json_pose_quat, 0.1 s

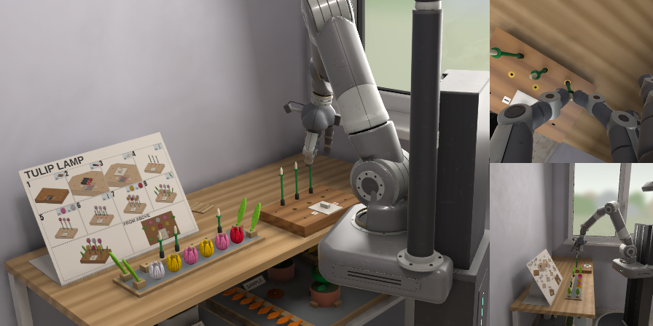R 395 -389 946, 22 -4 -97, 14 -99 7, 3, tips 0 -15 176, 30 100 175, 0 12 177, -30 95 176. Base. Camera -342 1381 1608, 45 -83 -33, -89 -46 -6
{"arm": {"position": [0.395, -0.389, 0.946], "rotation": [0.027, 0.991, 0.074, 0.109], "gripper": 0.003, "thumb": [0.000, -0.015, 0.176], "index": [0.030, 0.100, 0.175], "middle": [0.000, 0.012, 0.177], "ring": [-0.030, 0.095, 0.176]}, "base": [0.000, 0.000, 0.000]}

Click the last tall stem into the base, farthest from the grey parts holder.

{"arm": {"gripper": 0.008, "thumb": [0.000, -0.018, 0.176], "middle": [0.000, 0.016, 0.177], "ring": [-0.030, 0.096, 0.176]}}
